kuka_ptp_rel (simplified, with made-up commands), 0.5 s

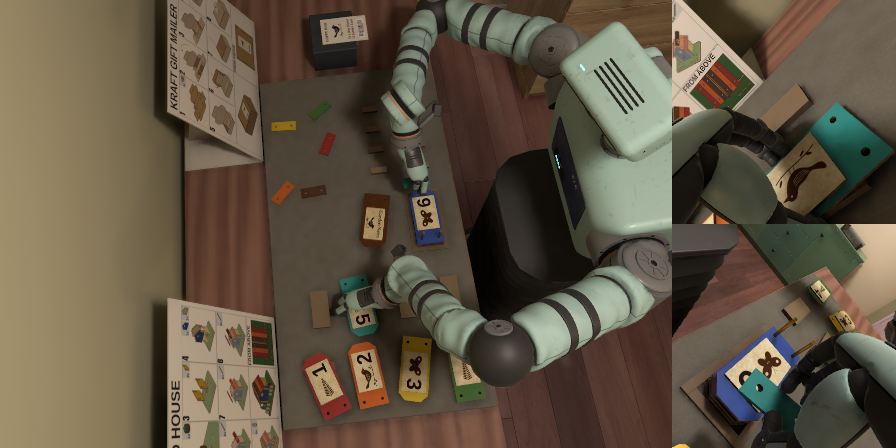R joints 60 58 -45 124 118 -81 -3, 382 -90 83, -1 0 -100, -12 99 1, 11, tips 15 22 91, 15 55 91, 5 37 54. L joints 120 50 -129 114 -148 57 -76, 540 158 27, 1 1 -100, -99 -11 -2, 56, tips 13 -4 104, 18 -72 105, 3 -73 105. Torso joints 193. Base. Camera 561 431 1248, 1 -36 -93, -99 11 -5

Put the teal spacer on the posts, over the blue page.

R: PTP_REL {A1 9.24, A2 -15.91, A3 -9.06, A4 -1.36, A5 -16.38, A6 0.38, A7 22.78}
R: GRIP(0.0)
L: PTP_REL {A1 0.04, A2 -0.02, A3 0.01, A4 0.06, A5 -0.02, A6 0.08, A7 0.02}
L: GRIP(41.5)
